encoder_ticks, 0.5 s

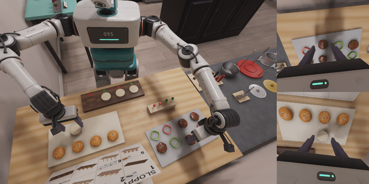R joints 106 31 -110 79 -74 81 -147, 541 -189 71, -1 0 -100, 20 -98 0, 74. L joints 98 27 -121 23 -63 87 -166, 630 417 67, 0 0 -100, 34 -94 0, 70. Torso joints 338. Base. Camera 774 89 736, -54 8 -84, 7 100 5
3251,2398,792,2948,1206,2974,378,74,3167,2353,676,2314,1336,3033,154,70,338,0,0,2048

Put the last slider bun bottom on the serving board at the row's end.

3243,2397,768,2958,1201,2937,387,74,3168,2353,676,2315,1336,3033,154,70,338,0,0,2048
